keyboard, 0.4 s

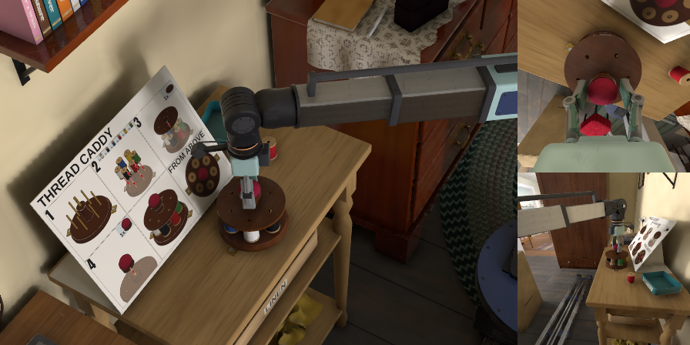R -109 1341 1114, 0 100 0, 5 0 100, 54. Camera 2207, -5 75 65, 100 7 0

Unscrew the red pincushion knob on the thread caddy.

> f1 s1
